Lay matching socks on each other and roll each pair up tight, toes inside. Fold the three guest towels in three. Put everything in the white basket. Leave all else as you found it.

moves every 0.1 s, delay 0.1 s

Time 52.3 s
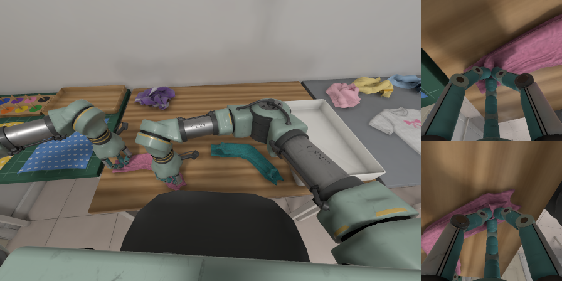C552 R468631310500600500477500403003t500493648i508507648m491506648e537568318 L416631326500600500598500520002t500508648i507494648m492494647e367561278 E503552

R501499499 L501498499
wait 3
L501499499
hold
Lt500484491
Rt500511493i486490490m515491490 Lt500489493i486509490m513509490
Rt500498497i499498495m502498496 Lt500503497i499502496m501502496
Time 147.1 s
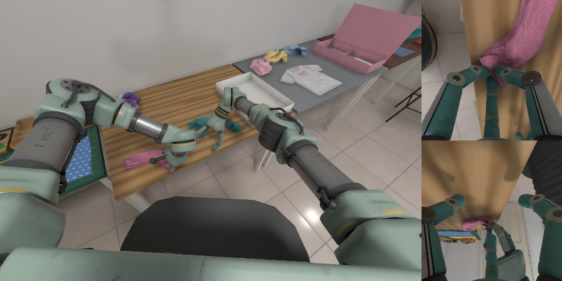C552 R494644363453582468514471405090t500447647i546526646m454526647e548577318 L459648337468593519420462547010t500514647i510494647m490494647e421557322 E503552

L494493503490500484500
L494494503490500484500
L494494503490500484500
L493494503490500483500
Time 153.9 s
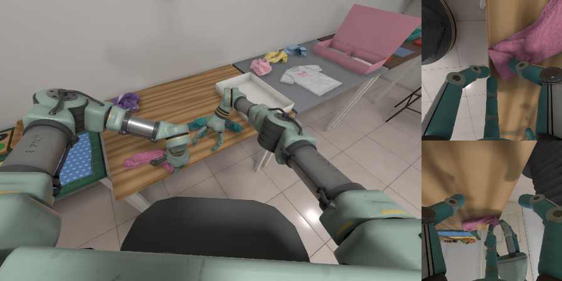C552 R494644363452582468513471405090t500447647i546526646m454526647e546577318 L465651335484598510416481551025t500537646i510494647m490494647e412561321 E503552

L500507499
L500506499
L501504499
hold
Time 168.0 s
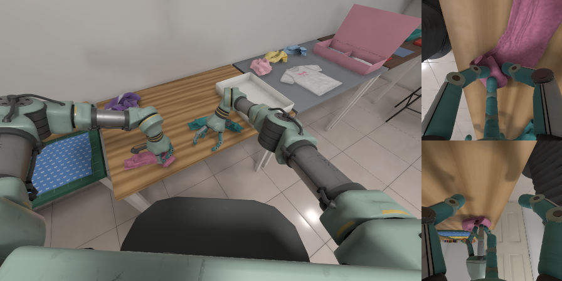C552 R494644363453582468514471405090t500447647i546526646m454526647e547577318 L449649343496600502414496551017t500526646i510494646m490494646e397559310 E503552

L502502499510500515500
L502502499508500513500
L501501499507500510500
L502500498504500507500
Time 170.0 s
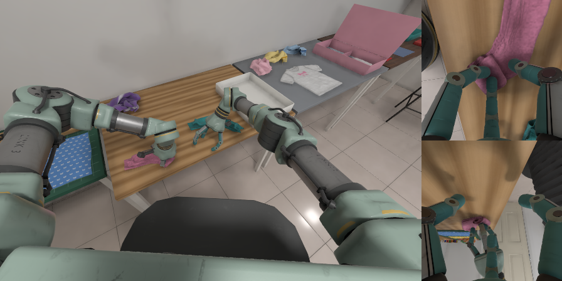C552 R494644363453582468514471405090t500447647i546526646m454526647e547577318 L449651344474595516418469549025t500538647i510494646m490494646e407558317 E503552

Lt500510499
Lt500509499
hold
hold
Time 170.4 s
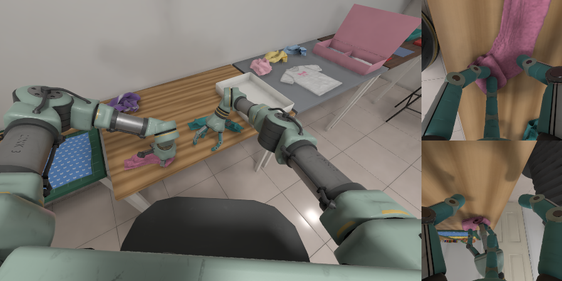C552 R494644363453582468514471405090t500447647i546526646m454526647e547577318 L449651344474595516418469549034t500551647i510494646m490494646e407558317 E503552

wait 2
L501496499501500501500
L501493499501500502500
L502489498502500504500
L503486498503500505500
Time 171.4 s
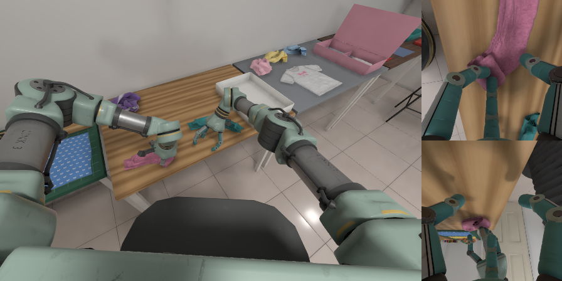C552 R494644363453582468514471405090t500447647i546526646m454526647e547577318 L449646343468593519420462547036t500554646i510494646m490494646e411554319 E503552

L516487490507500512500e541490515
L517490489507500512500
L518494489507500511500
L517497489506500510500
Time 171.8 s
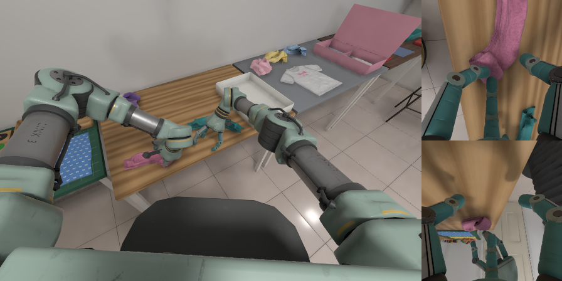C552 R494644362453582468514471405090t500447647i546526646m454526647e547577318 L453642341457586526425450544036t500554646i510494646m490494646e421551323 E503552

L517499489505500508500
L517501489505500508500
L516503489504500507500
L516504490504500507500
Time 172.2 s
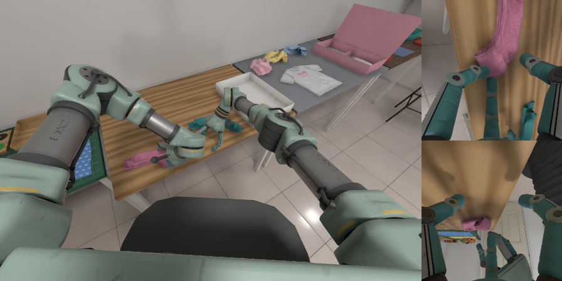C552 R494644363453582468514471405090t500447647i546526646m454526647e547577318 L458642338448580531431440540036t500554646i510494646m490494646e433551326 E503552

L513505491503500506500
L511505493503500504500
L507503495502500503500
hold
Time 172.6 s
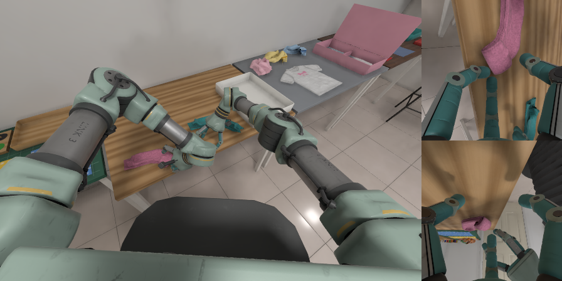C552 R494644363453582468514471405090t500447647i546526646m454526647e547577318 L462643336443575533435434538036t500554646i510494646m490494646e443554327 E503552

L501500498
hold
hold
hold
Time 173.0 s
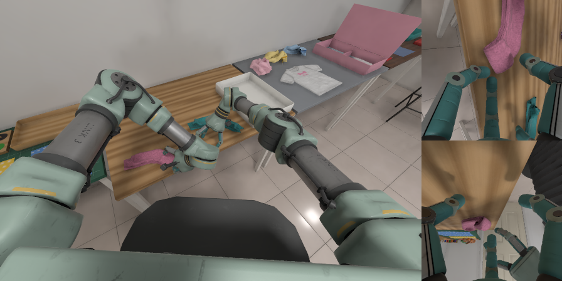C552 R494644363453582468514471405090t500447647i546526646m454526647e547577318 L463644335442574534436433537036t500554646i510494646m490494646e445554327 E503552

Lt500489500
hold
Lt500489500
hold
Lt500497500
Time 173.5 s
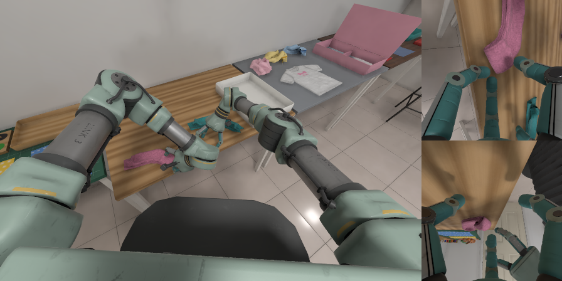C552 R494644363453582468514471405090t500447647i546526646m454526647e547577318 L463644335442574534436433538029t500544646i510494646m490494646e445554327 E503552

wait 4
L501499499499500498500
L502500500497500495500
L502501500495500492500
L502502500494500489500
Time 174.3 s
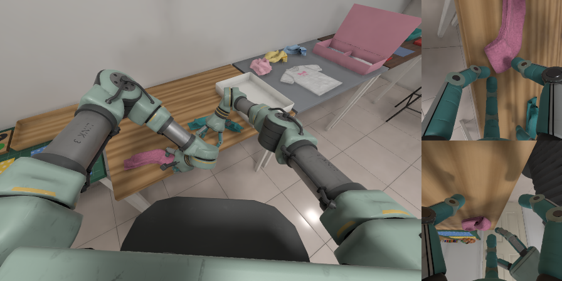C552 R494644363453582468514471405090t500447647i546526646m454526647e547577318 L463644335443575533435434538027t500541647i510494646m490494646e444554327 E503552

L501503500492500487500
L500504500492500485500
L499504501492500486500
L497504502493500488500
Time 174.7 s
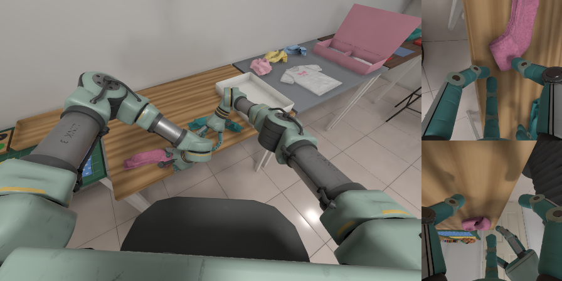C552 R494644363453582468514471405090t500447647i546526646m454526647e547577318 L464646335453584527428446543027t500541647i510494646m490494646e435555326 E503552

L494504503494500490500
L491504504495500491500
L490504505495500491500
L489504505495500492500
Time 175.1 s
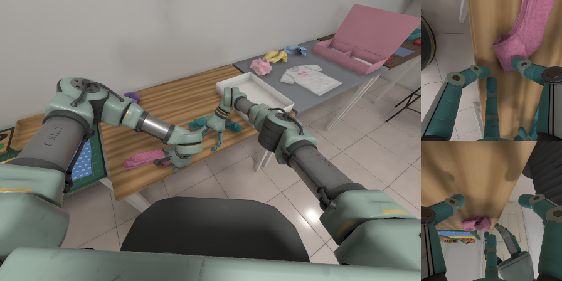C552 R494644363453582468514471405090t500447647i546526646m454526647e547577318 L463647336464591521422458546027t500541647i510494646m490494646e424557324 E503552

L490505505496500493500
L491506505496500494500
L492507504497500494500
L494507504497500494500
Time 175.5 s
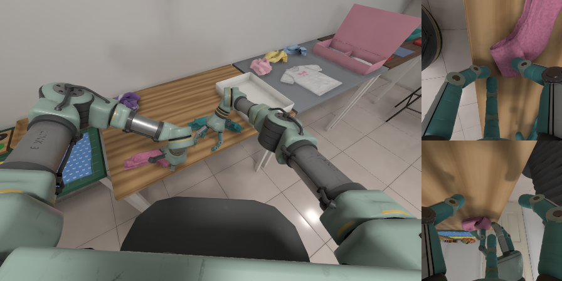C552 R494644363453582468514471405090t500447647i546526646m454526647e548577318 L460650338472594517419467548027t500541647i510494646m490494646e416559321 E503552

L496508502497500495500
L497508501497500496500
L499507500498500497500
L500505500
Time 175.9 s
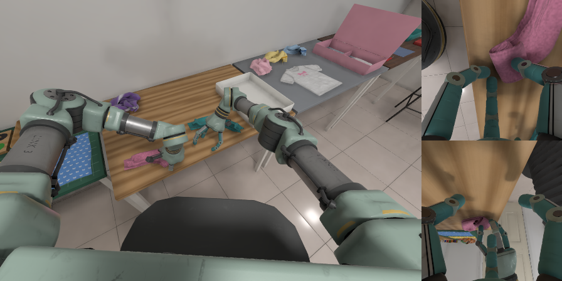C552 R494644363453582468514471405090t500447647i546526646m454526647e547577318 L458652339477596513417473549027t500541647i510494646m490494646e412561319 E503552

L501503499499500498500
hold
hold
hold
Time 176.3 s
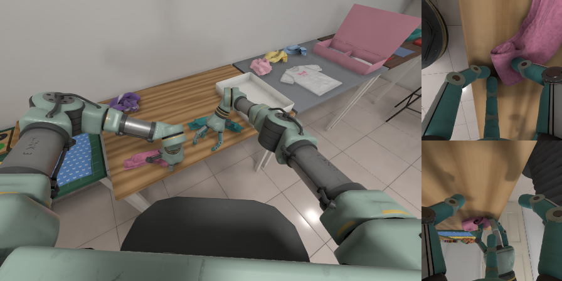C552 R494644363453582468514471405090t500447647i546526646m454526647e547577318 L458654339479597512416476549027t500541647i510494646m490494646e411562318 E503552

L499499499501500501500t500496500i498501500m502501500
L498499500t500495500
L497499500502500502500
L497499501502500503500t500495500
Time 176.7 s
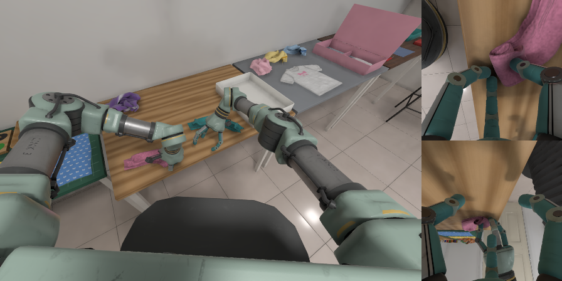C552 R494644363453582468514471405090t500447647i546526646m454526647e547577318 L457654339479597513416475549023t500539647i509495646m491495646e410562318 E503552

L497499501502500503500t500495500
L497499502502500504500t500495500
L497499502502500503500t500495500
L497499501502500503500t500495500
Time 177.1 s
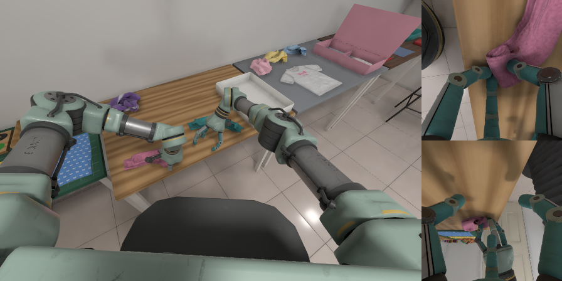C552 R494644363453582468514471405090t500447647i546526646m454526647e547577318 L456654340476596515417472549019t500533647i508495646m492495646e411562318 E503552

L496499501502500503500t500495500
L496498501502500503500t500495500
L496498501501500501500t500495500
L497497501499500499500t500495500
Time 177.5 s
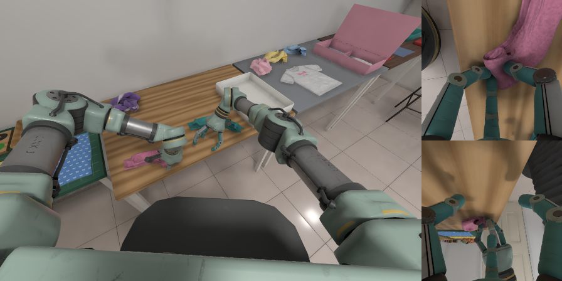C552 R494644363453582468514471405090t500447647i546526646m454526647e547577318 L455654341472595517418468548015t500528647i508495646m492495646e412561319 E503552

L496496502497500495500t500495500
L496495502494500491500t500495500
L494495503492500486500t500495500
L494494502490500483500t500494500e470500484
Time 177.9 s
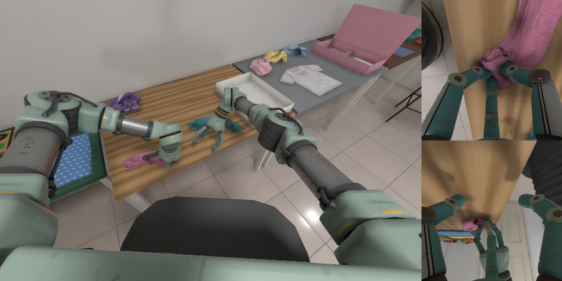C552 R494644363453582468514471405090t500447647i546526646m454526647e547577318 L454653342477597513417474549012t500523647i508495646m492495646e409561317 E503552

L494494503488500481500t500494499
L494493503487500479500t500494499
L495493502487500478500t500494499
L496493502487500477500t500495500
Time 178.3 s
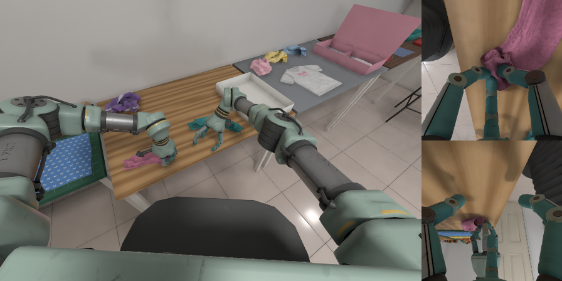C552 R494644363453582468514471405090t500447647i546526646m454526647e547577318 L452652342497600501414497551008t500517646i508495646m492495646e400561312 E503552

L496493502487500477500t500495500
L496493502487500477500t500495500
L496494502487500478500t500498499i498502499m502502499
L496494502487500478500t500494497i493505496m507505496
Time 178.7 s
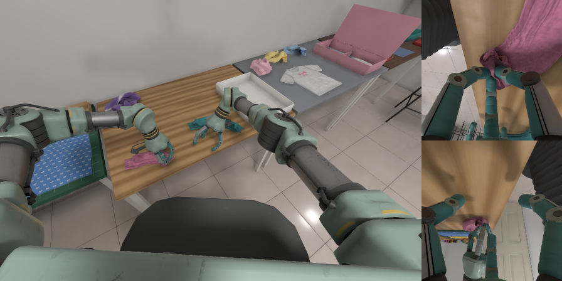C552 R494644363453582468514471405090t500447647i546526646m454526647e547577318 L451650343521597487417525549006t500513647i508494646m492494647e393564306 E503552

L497495502487500478500t500491495i488508493m512508493
L497495502489500480500t500489495i488508493m513508493
L499496501492500485500t500490495
Lm511507493
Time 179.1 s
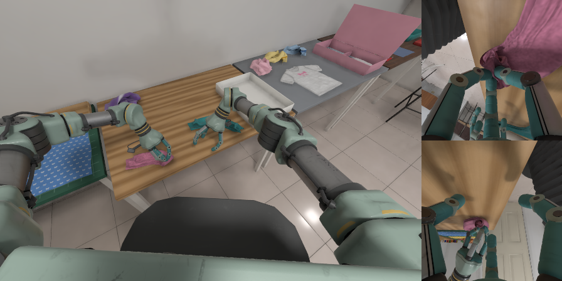C552 R494644363453582468514471405090t500447647i546526646m454526647e547577318 L451649343542587475425549544002t500513647i505496645m494496646e391568304 E503552

L501497499
hold
hold
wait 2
L500497499499499499500
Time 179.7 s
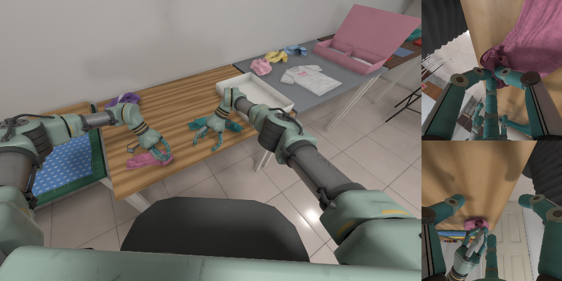C552 R494644363453582468514471405090t500447647i546526646m454526647e548577318 L451648343547584473428554543002t500513647i505496646m494496646e391570303 E503552

L499495500498498497500
L497493501497497494500
L496492501496496492500m510507493
L495492502495495490500
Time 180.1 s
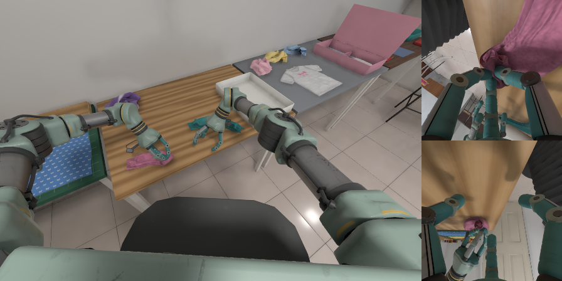C552 R494644363453582468514471405090t500447647i546526646m454526647e547577318 L450647344550582472429558540002t500513647i505496646m494496646e391570303 E503552

L494492502494494489500
L493492503494492489500
L492492503494491488500
L490493503495489489500m511507493
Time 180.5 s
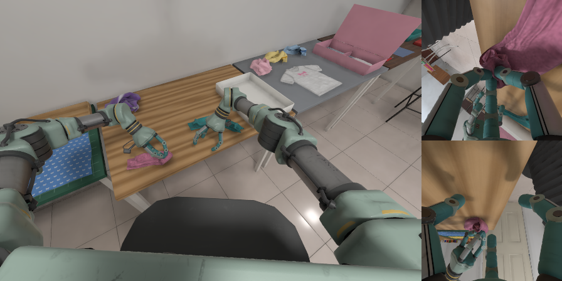C552 R494644363453582468514471405090t500447647i546526646m454526647e548577318 L448645345561574471434568532002t500513647i505496646m494496646e390572301 E503552

L490494503495489489500
L489496502496489490500
L489496502497489491500
L489498501498489492500
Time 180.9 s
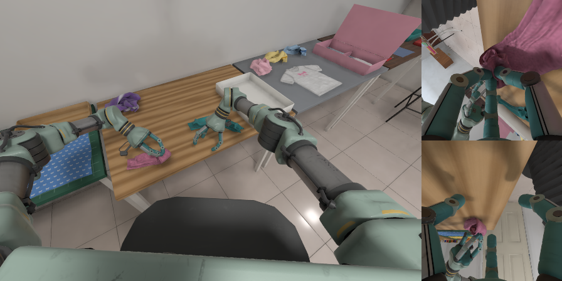C552 R494644363453582468514471405090t500447647i546526646m454526647e548577318 L445644346572564475439577521002t500513646i505496646m495496646e388575299 E503552

L489499501499489494500
L488501500499488495500
L488501499499488496500
L489501498499489496500
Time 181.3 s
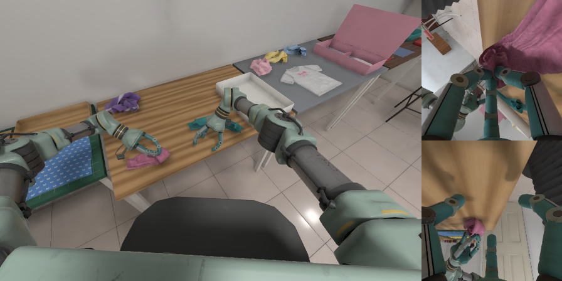C552 R494644363453582468514471405090t500447647i546526646m454526647e548577318 L442644347579559483443581512002t500512646i505496646m495496646e385577295 E503552

L489501498499489497500
L490502498500490498500
L490503498500490500500
L492504498500491501500
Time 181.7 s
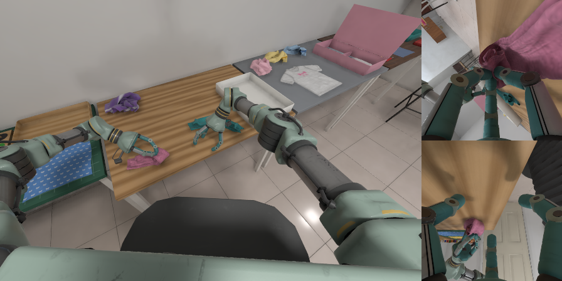C552 R494644363453582468514471405090t500447647i546526646m454526647e548577318 L438645347582556492444583505002t500512646i506496646m495496646e382578290 E503552

L493504498500492501500
L494504497500494501500
L496503497500495501500
L497502498
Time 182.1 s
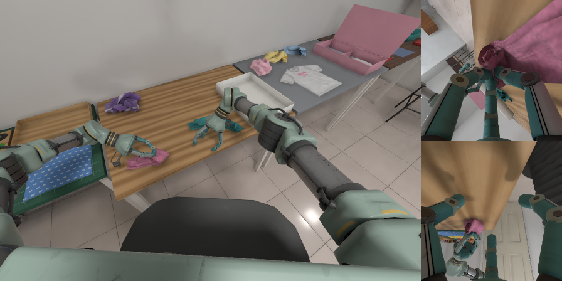C552 R494644363453582468514471405090t500447647i546526646m454526647e548577318 L436646347582557499443582500002t500512646i506496646m495496646e379579286 E503552

L499500498
hold
hold
hold
hold
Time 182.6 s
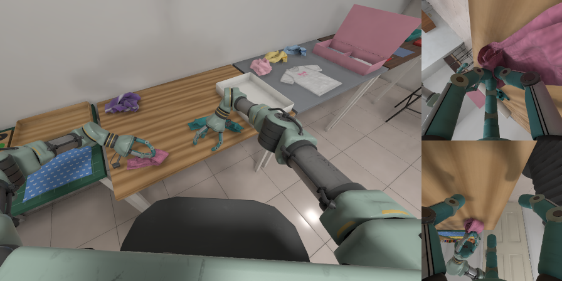C552 R494644363453582468514471405090t500447647i546526646m454526647e548577318 L435647347582557500443582499002t500512646i506496646m495496646e378579285 E503552

hold
L502498499
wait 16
L499498499500500501500
L498499499501500502500
L496500499501500503500
L496500498501500503500
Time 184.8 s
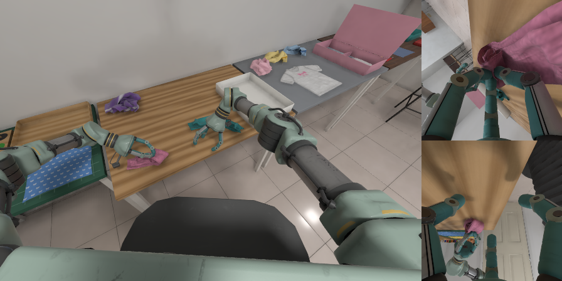C552 R494644363453582468514471405090t500447647i546526646m454526647e548577318 L435647347581558501442581499002t500512646i506496646m495496646e378579285 E503552

L496501498500500504500
L497500499
L498500499500500503500
hold
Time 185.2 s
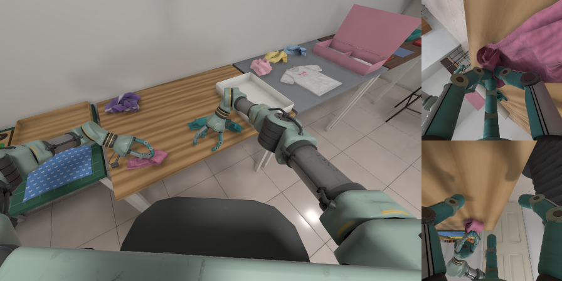C552 R494644363453582468514471405090t500447647i546526646m454526647e548577318 L433648347579561501439579500002t500512646i506496646m495496646e378578285 E503552

hold
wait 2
Lt500503499i504499500m496499500
hold
Lt500504499
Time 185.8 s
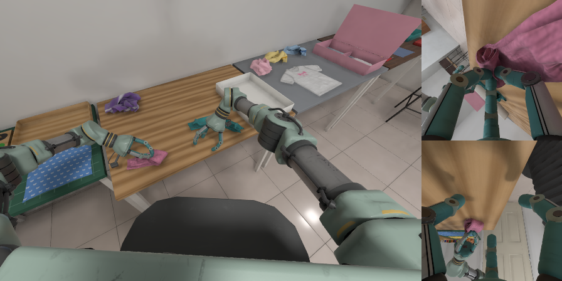C552 R494644363453582468514471405090t500447647i546526646m454526647e548577318 L433648347579562501438579500004t500514646i507496646m494495646e377577285 E503552

Lt500505500i502499501m497499501
Lt500506501
Lt500507501i501499501
Lt500506501
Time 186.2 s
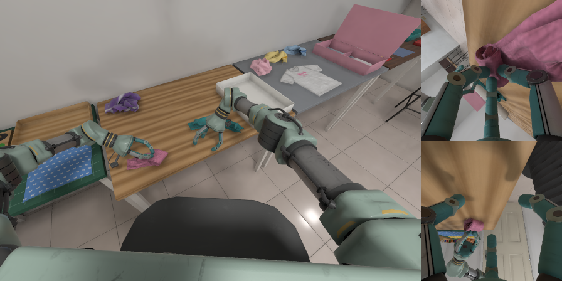C552 R494644363453582468514471405090t500447647i546526646m454526647e548577318 L433648347579562501438579500012t500520646i510495646m490494647e377577285 E503552

hold
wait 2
L501498499500500503500
L500497499500500506500
L500496499500500510500
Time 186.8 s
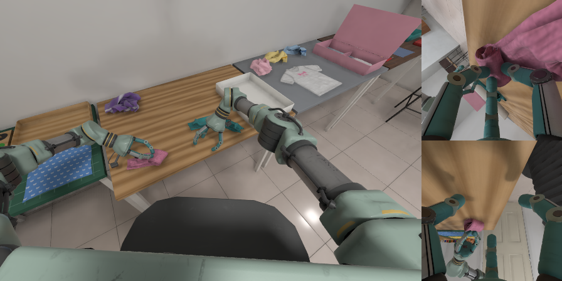C552 R494644363453582468514471405090t500447647i546526646m454526647e548577318 L433648347578562501438578499016t500525647i510494647m490494647e377577285 E503552

L500495499500500514500
L501496498500500517500
L502496499500500519500
L502497499500500515500
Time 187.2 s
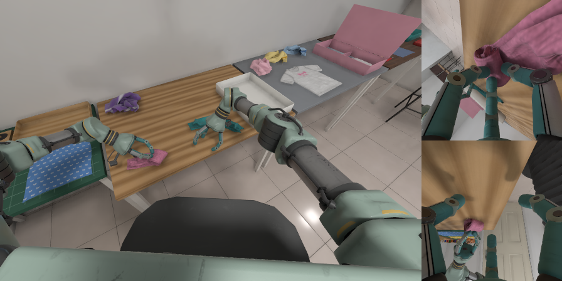C552 R494644363453582468514471405090t500447647i546526646m454526647e548577318 L432648347570571500429570499016t500525647i510494647m490494647e376573285 E503552

hold
hold
hold
hold
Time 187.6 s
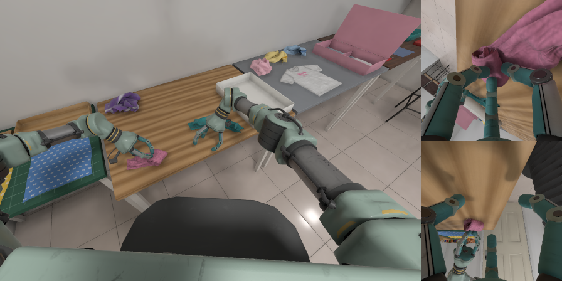C552 R494644363453582468514471405090t500447647i546526646m454526647e548577318 L432648347560580500420560499016t500525647i510494647m490494647e376570286 E503552

L502497499500500506500
L502497499501500512500
L503496499501500517500
L503497498501500520500
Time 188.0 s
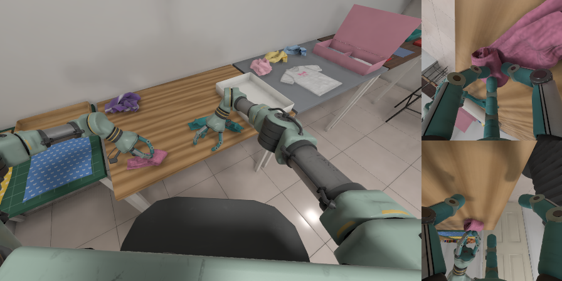C552 R494644363453582468514471405090t500447647i546526646m454526647e548577318 L432647347557582500418557499016t500525647i510494647m490494647e376569287 E503552

L503497499500500521500
L503497499500500521500
L502498499500500521500
L502499499500500521500
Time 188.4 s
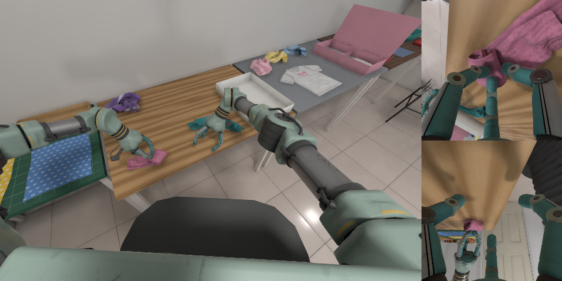C552 R494644363453582468514471405090t500447647i546526646m454526647e548577318 L432647347538592500408538499016t500525647i510494647m490494647e377564291 E503552

L502499499500500522500
L502500499500500522500
L503500499500500522500
L503501499500500521500
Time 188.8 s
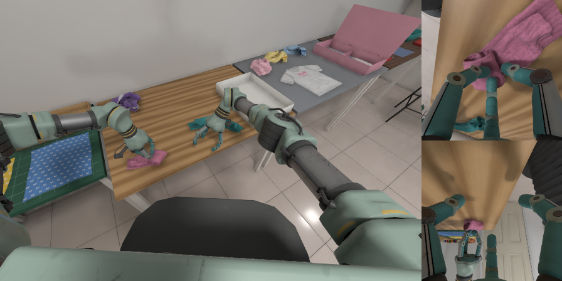C552 R494644363453582468514471405090t500447647i546526646m454526647e548577318 L432648347516599500401516499016t500525647i510494647m490494647e382560297 E503552

L503501499500500521500
L503501499501500521500
L503501499501500520500
L503500499501500519500
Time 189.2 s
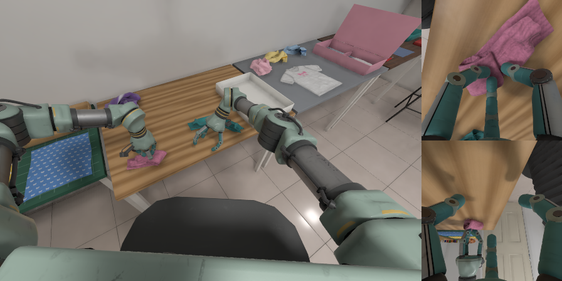C552 R494644363453582468514471405090t500447647i546526646m454526647e547577318 L432649347494600500400494499016t500525647i510494647m490494647e389558304 E503552

L503500499500500516500
L502500499500500513500
hold
L501499499
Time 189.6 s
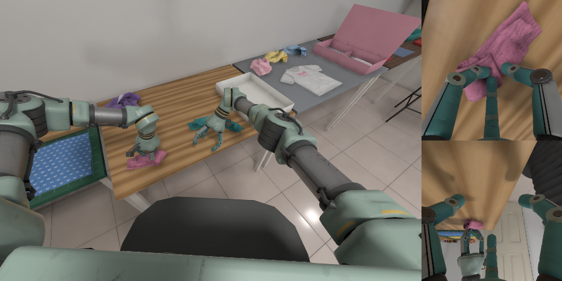C552 R494644363453582468514471405090t500447647i546526646m454526647e547577318 L432649347476597500403476499016t500525647i510494647m490494647e397556311 E503552

hold
hold
hold
Lt500505500
Lt500508501
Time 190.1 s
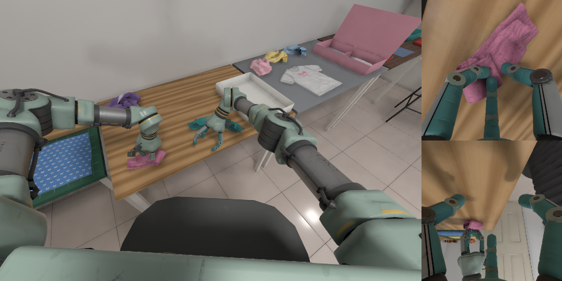C552 R494644363453582468514471405090t500447647i546526646m454526647e547577318 L432649347473596500404473499016t500525647i510494647m490494647e398556312 E503552

Lt500509501
Lt500509501
Lt500508501
Lt500508501
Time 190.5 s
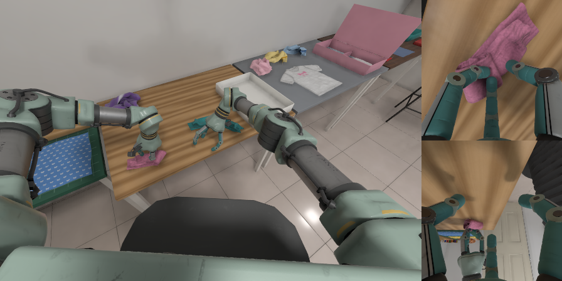C552 R494644363453582468514471405090t500447647i546526646m454526647e547577318 L432649347473596500404473499022t500534648i510494647m490494647e398556312 E503552

Lt500508500
Lt500507500
Lt500506499
Lt500507499
